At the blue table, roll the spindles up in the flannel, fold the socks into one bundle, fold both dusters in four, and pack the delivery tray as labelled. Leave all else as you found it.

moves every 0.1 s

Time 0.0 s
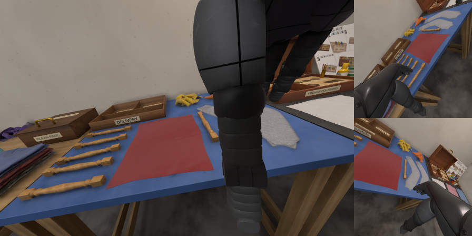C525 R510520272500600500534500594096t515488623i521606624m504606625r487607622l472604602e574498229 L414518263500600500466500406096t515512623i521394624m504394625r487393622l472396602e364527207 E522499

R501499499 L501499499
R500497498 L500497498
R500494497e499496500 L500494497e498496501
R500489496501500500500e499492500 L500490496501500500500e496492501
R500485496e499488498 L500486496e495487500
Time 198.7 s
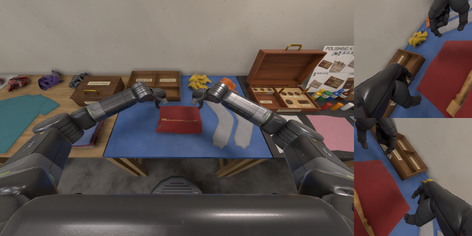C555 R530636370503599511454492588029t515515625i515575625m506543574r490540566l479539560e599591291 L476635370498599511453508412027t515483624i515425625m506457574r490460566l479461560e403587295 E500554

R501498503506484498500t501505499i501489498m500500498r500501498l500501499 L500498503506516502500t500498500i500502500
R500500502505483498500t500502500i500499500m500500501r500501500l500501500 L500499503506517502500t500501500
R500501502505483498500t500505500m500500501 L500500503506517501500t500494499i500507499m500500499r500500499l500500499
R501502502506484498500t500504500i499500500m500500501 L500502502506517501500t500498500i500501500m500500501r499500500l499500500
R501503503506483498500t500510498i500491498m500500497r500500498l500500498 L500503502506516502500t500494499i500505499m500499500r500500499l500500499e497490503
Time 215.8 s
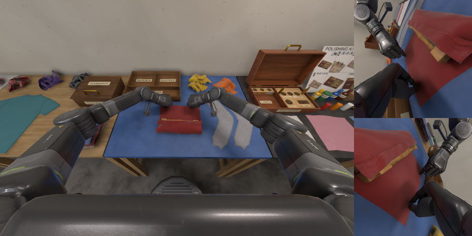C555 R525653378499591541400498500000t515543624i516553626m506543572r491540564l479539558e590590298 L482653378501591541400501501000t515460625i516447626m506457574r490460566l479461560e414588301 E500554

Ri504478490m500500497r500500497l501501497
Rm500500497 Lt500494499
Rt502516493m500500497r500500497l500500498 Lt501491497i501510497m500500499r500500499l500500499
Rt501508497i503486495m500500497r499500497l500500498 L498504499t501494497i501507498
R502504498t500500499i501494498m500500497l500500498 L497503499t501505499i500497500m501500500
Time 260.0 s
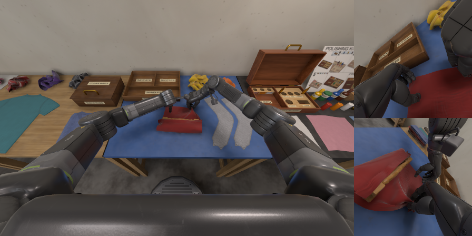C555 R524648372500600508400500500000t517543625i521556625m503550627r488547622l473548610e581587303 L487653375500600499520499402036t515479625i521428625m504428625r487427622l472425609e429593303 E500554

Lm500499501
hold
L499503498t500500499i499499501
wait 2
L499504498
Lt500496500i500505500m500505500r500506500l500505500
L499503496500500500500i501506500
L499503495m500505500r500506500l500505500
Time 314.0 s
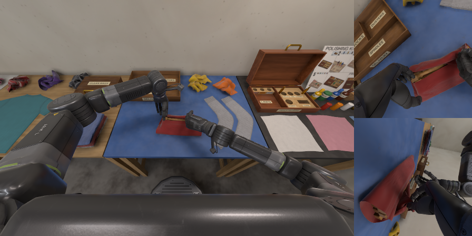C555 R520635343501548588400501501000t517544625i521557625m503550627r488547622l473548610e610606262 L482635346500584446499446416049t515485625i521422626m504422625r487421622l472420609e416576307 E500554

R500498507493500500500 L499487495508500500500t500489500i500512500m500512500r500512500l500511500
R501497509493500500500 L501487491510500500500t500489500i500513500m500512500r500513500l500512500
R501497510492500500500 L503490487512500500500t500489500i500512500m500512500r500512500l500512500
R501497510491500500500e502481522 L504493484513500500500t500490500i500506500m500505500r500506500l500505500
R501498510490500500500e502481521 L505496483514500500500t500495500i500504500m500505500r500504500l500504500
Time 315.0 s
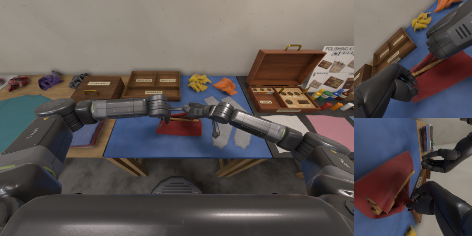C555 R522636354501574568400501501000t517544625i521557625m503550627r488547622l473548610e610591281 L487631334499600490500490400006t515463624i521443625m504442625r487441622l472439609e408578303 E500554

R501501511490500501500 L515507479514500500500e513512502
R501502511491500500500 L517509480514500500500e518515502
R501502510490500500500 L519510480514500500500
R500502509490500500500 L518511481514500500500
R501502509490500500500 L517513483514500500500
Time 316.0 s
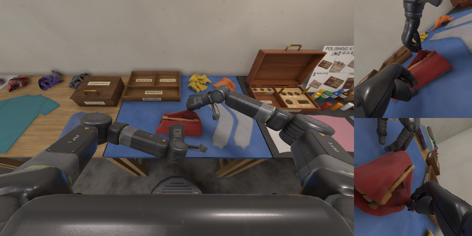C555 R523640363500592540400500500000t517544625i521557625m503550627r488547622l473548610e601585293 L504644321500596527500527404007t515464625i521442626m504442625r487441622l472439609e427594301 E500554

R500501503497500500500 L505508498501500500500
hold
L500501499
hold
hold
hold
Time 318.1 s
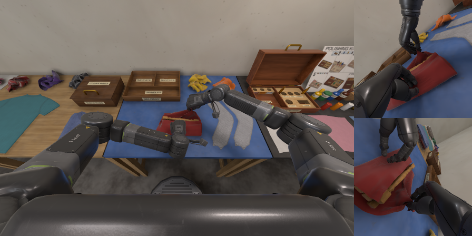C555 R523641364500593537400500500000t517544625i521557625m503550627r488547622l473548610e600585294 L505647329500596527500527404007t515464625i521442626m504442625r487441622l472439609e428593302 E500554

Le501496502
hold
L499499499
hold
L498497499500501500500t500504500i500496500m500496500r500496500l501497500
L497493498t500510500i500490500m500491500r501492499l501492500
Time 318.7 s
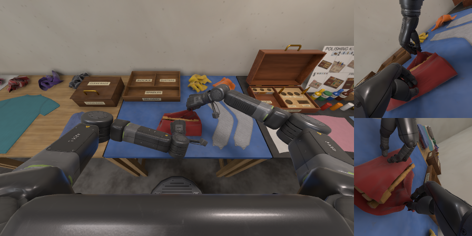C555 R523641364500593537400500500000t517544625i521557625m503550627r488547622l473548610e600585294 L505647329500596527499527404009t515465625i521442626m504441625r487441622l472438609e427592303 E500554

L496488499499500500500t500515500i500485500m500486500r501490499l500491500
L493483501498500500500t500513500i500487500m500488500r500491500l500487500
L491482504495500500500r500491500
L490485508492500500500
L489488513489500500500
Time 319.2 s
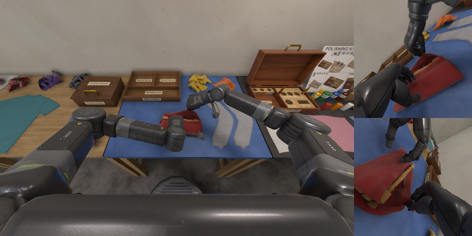C555 R523641364500593537400500500000t517544625i521557625m503550627r488547622l473548610e600585294 L502639330500598520499520402039t515480625i521426626m504426625r488427621l473423610e423588304 E500554

L487489517487500500500e485481505
L485489519486500500500
L485489520486500500500
L486490520486500500500
L487492521486500500500
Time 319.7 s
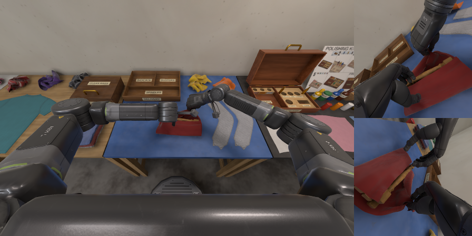C555 R523641364500593537400500500000t517544625i521557625m503550627r488547622l473548610e600585294 L495634340500600495499495400040t515480625i521426626m504426625r488425621l473423609e416579305 E500554

L488495522486500501500
L489498522486500501500
L491501522486500500500
L492503523486500500500
L492504523487500500500
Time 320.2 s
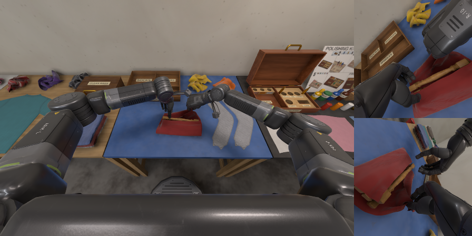C555 R523641364500593537400500500000t517544625i521557625m503550627r488547622l473548610e600585294 L489634351499595468499468405040t515480625i521426626m504426625r488425621l473423609e418575307 E500554

L492504523487500500500e517494507
L492505522487500500500
L493506520488500500500
L494508516490500500500
L496512514493500500500
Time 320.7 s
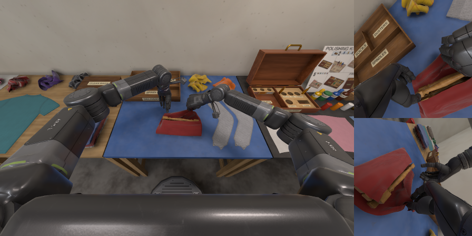C555 R523641364500593537400500500000t517544625i521557625m503550627r488547622l473548610e600585294 L486637361500585447498447415040t515480625i521426626m504426625r488425621l473423609e429574311 E500554

L497514512495500501500
L498513509496499501500
L499509505
L499504501500500500500
hold
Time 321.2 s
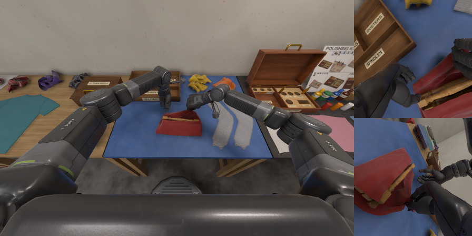C555 R523641364500593537400500500000t517544625i521557625m503550627r488547622l473548610e600585293 L485643366499581441499441419040t515480625i521426626m504426625r488425621l473423609e438576311 E500554

hold
hold
L499502499503500500500t500496500i500502500m500502500r500501500
L500504498506500500500t500493500i500506500m500505500r500504500l500504500
L501506496509500500500m500505500
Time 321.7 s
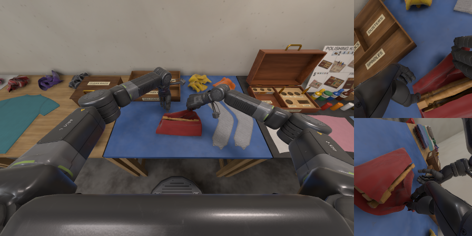C555 R523641364500593537400500500000t517544625i521557625m503550627r488547622l473548610e600585294 L485644366499583444499444417037t515479625i521427626m504427625r488426621l473423609e435576311 E500554

L501508496511499499500t500499500i500502500m500502500r500505500l500504500
L501509496512499499500t500494498i500503499m500502499r500504500l500504500
L501509496513500500500t500499500i500502500m500502500
L501508495513500500500
L501507495512500499500e485503495
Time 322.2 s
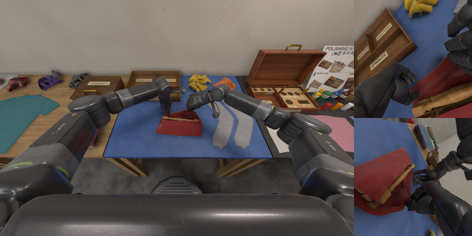C555 R523641364500593537400500500000t517544625i521557625m503550627r488547622l473548610e600585294 L486649365499594465500465406025t515473624i521433625m504432625r488432621l472430609e426580308 E500554

L501506495510500499500t500501500
L501504496507500500500
L500502497504500500500
hold
hold
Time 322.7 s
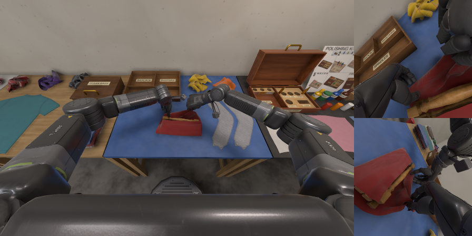C555 R523641364500593537400500500000t517544625i521557625m503550627r488547622l473548610e600585294 L487652364500597476499476403026t515474624i521433625m504433625r488432621l472430609e423581307 E500554

L500500499501500500500t500497500i500503500m500503500r500502500l500503500
L500500498503500500500t500495500i500505500m500505500r500504500l500505500
L499500498505500500500i500505500m500505500l500505500
L499500498506500500500t500496500i500505500m500505500r500504500l500506500
L499500498506500500500t500496500i500505500m500505500r500504500l500506500
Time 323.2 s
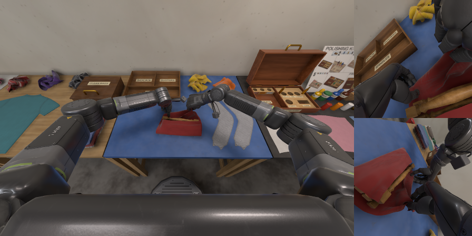C555 R523641364500593537400500500000t517544625i521557625m503550627r488547622l473548610e600585294 L487652364500598482499482402016t515469624i521439625m504438625r488436621l472436610e421582306 E500554

L499500497506500500500t500496500i500505500m500505500r500504500l500506500
L500500497506500500500t500496500i500505500m500505500r500504500l500506500
L500500497506500500500t500495500i500506500m500505500r500504500l500506500
L500500498505500500500t500495500i500506500m500505500r500504500l500506500
L500500498504500500500t500495500i500506500m500505500r500504500l501506500
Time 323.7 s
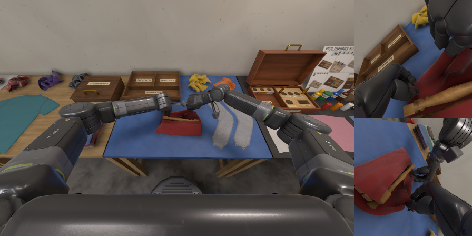C555 R523641364500593537400500500000t517544625i521557625m503550627r488547622l473548610e600585294 L487653364500600493499493400003t515464625i521446626m504446626r488443621l472445610e419583305 E500554

Lt500494500i500507499m500506500r500504500l501506500
Lt500493499m500506499r500504500
Lt501493499i500504499m500501499r500505500
Lt502488496i499507497m500503498r500507500
Lt503482493i499511496m501504497
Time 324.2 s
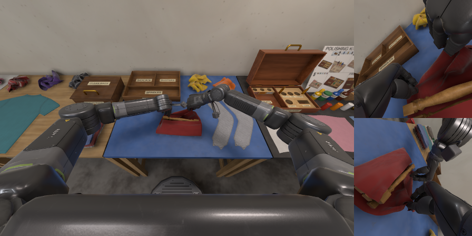C555 R523641364500593537400500500000t517544625i521557625m503550627r488547622l473548610e600585294 L487653364500600495499495400000t514462626i521449626m504449626r488450622l473451610e418584304 E500554

Lt503478492i499513495m501506497
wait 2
Lm500507497
hold
L499497499
L499495499499500500500
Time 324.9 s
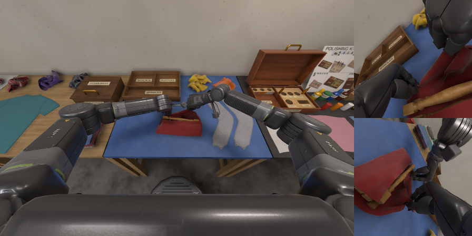C555 R523641364500593537400500500000t517544625i521557625m503550627r488547622l473548610e600585294 L487653363500600494499494400000t514462625i524451625m503449626r488453621l473451610e418584304 E500554

L498494499
L498493499499500500500
L499493499
L499493498499500500500
L499493498
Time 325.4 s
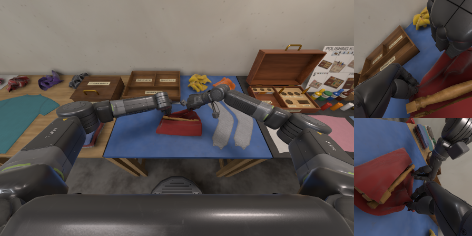C555 R523641364500593537400500500000t517544625i521557625m503550627r488547622l473548610e600585294 L486650363500600492499492400000t514462625i524451625m503449626r488453621l473451610e417582305 E500554

L498493498499500500500
L498493498498500500500
L498493498
L498493498498500500500e499493502
L498493498
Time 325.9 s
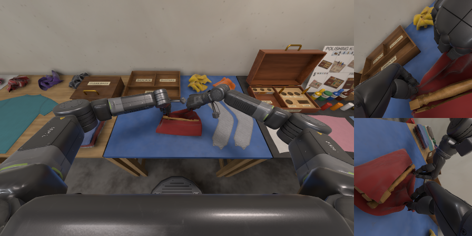C555 R523641364500593537400500501000t517544625i521557625m503550627r488547622l473548610e600585294 L486647362500599489499489401000t514462625i524451625m503449626r488453621l473451610e416580305 E500554

L499493498499500500500
L499494497498500500500
L499493497
L498493497499500500500
L498494497499500500500
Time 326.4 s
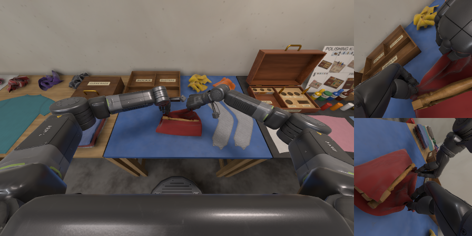C555 R523641364500593537400500500000t517544625i521557625m503550627r488547622l473548610e600585294 L485644361500599487499487401000t514462625i524451625m503449626r488453621l473451610e415578305 E500554

L499494497498500500500
L499494497498500500500
L499493497
L498494497499500500500
L498494497498500500500
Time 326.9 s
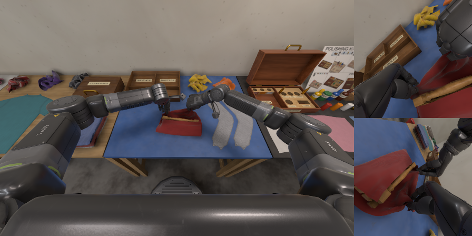C555 R523641364500593537400500500000t517544625i521557625m503550627r488547622l473548610e600585294 L484641360500599484499484401000t514462625i524451625m503449626r488453621l473451610e415577306 E500554

L499495497
hold
hold
hold
hold
L499499499501500500500
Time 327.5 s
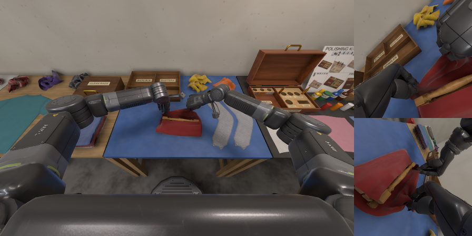C555 R523641364500593537400500500000t517544625i521557625m503550627r488547622l473548610e600585294 L484640359500599483499483401000t514462625i524451625m503449626r488453621l473451610e415577306 E500554

R500500500499500500500 L499499498503500499500
R500500501498500500500 L499500498505500499500
R500500502498500500500 L499500498507500500500
R500500503497500500500 L500500497510500500500
R501501504496500500500 L499500497511500500500
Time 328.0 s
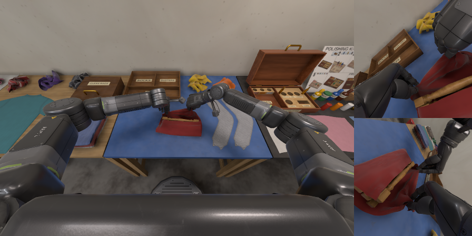C555 R523642365500594533400500500000t517544625i521557625m503550627r488547622l473548610e598585295 L484641359500600496499496400000t514462625i524450625m503449626r488453621l473451610e412578304 E500554

R501501504496500500500 L499500497512500500500e494504496
R501501504496500500500 L499500497512499500500
R501501504496500500500 L499500497513500500500
R501501504496500500500 L499500497513500500500
R501502504496500500500 L499500496512500500500t502478492
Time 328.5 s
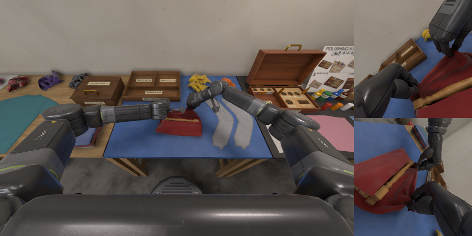C555 R524643367500596526400500500000t517544625i521557625m503550627r488547622l473548610e595585297 L484641359500599516499516401000t514462625i524450626m503449626r488453621l473451610e410582301 E500554

R502502504496500500500 L499500496512500500500
R502503504496501499500 L499500497512500500500
R501502504496500499500 L498500497512500500500i496512495e498508495
R500498498501500500500 L500499499498500500500
hold
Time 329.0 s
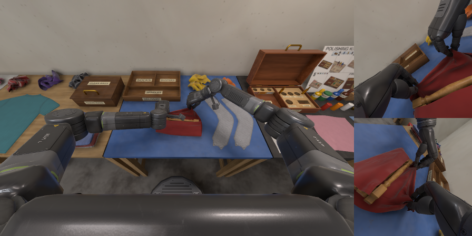C555 R524644369500598522400500501000t517544625i521558625m503550627r488547622l473548610e592585299 L484641359500596529500529404000t514461625i522449626m503450626r488453621l473451610e409585299 E500554

Lt503479492
hold
hold
hold
L499499500497500500500
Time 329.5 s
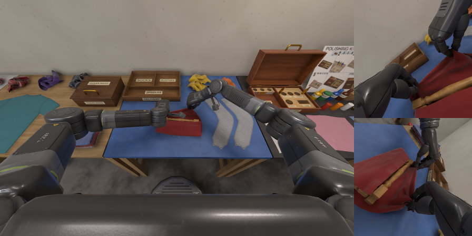C555 R524644369500597523400500501000t517544625i521558625m503550627r488547622l473548610e592585299 L484642359500596527500527404000t514461625i522449626m503450626r488453621l473451610e409584300 E500554

L500499500495500500500
R500499499 L500499501493500500500
L500499501491500500500
R499499498 L500499502489500500500
L500500502487500500500
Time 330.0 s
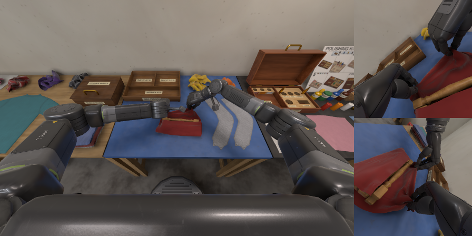C555 R524644368500597523400500501000t517544625i521558625m503550627r488547622l473548610e592585299 L484642359500599511500511401000t514461625i522449626m503449626r488453621l473451610e410582302 E500554

L500500503486500500500
R499498499 L500501503486501500500
L500501503485501500500
L500501503485500500500
R499499498 L501501502485500501500
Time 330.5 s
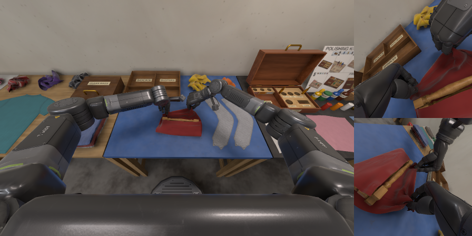C555 R523644368500597523400500501000t517544625i521558625m503550627r488547622l473548610e592585299 L485643360500599483499483401000t514461625i522449626m503449626r488453621l473451610e415579305 E500554

L501501502486500501500
L500501503486500500500e516494508
R499499499 L500502503485500500500
L500502503485500500500
L500502503486500500500
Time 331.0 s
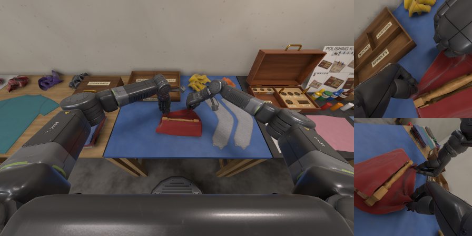C555 R523644368500597523400500501000t517544625i521558625m503550627r488547622l473548610e592586298 L485645361500590457499457410000t514461625i522449626m503449626r488453621l473451610e423577309 E500554

R499499498 L500502503486500500500
L500502502487500500500
L500501501489500500500
R499498499 L500501501490500501500
L500501501493500501500
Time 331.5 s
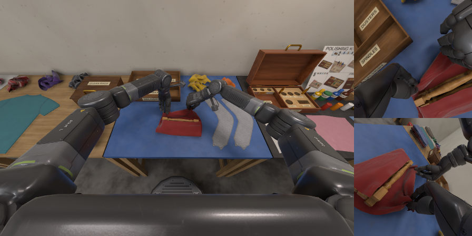C555 R523644368500597523400500501000t517544625i521558625m503550627r488547622l473548610e592586298 L485646361499579439499439421000t514461625i522449626m503449626r488453621l473451610e436577311 E500554

L500500500495500500500
hold
L499499499
hold
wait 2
L499498498
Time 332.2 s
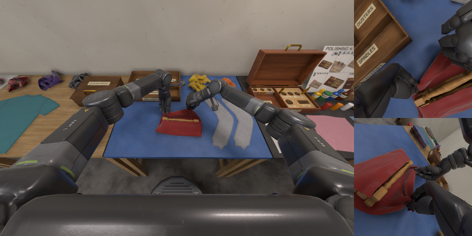C555 R523644368500597523400500501000t517544625i521557625m503550627r488547622l473548610e592586298 L485646362499577436499436423000t514461625i522449626m503449626r488453621l473451610e439577311 E500554

L499497497t502487495i499506497m501501498r499495501l499496500
L499497497t502501498i499492500m501491499r500490500l498489501
L500497497t501511500i499486501m501487500r499479502l499484500
L500497497t501514500i499486500m500489499r500484501l500485500
L500497496i500490499m500491500r500490500
